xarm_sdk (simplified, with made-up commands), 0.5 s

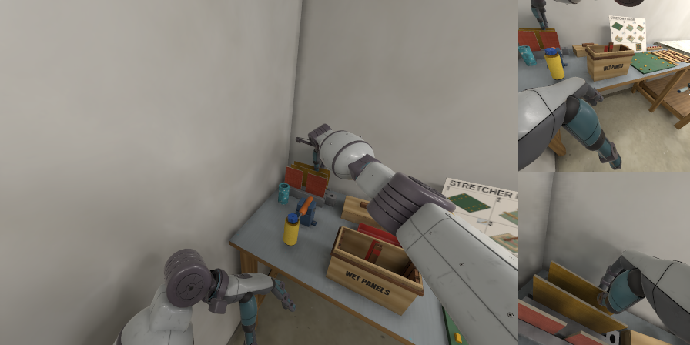R 1060 -245 161, 5 -2 -100, 86 -51 5, 0, tips 23 49 151, 31 68 151, 6 68 151. L 375 -11 97, -40 -41 -82, -78 62 7, 119, tips 21 14 152, 30 -130 154, 6 -130 154. Base. Camera 171 6 645, 86 6 -51, 7 -100 0
right.set_servo_cartesian([1060.1, -244.6, 160.7, 177.1, -0.5, 59.3])
right.set_gripper_position(0)
right.move_thumb(22.8, 49.0, 151.2)
right.move_index(30.5, 68.5, 151.5)
right.move_middle(6.1, 68.2, 151.1)
left.set_servo_cartesian([374.9, -11.0, 97.1, 175.0, -34.5, -125.4])
left.set_gripper_position(850)
left.move_thumb(21.4, 13.5, 151.9)
left.move_index(29.9, -129.6, 153.6)
left.move_middle(5.8, -130.1, 154.5)
base.move(0.0, 0.0, 0.0)

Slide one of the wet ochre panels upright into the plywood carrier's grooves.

right.set_servo_cartesian([1054.9, -245.6, 269.2, 176.9, -0.5, 59.2])
right.move_thumb(24.7, 62.0, 146.2)
right.move_index(29.6, 61.5, 148.6)
right.move_middle(6.8, 61.6, 148.0)
left.set_servo_cartesian([375.0, -10.8, 97.7, 175.1, -34.6, -125.4])
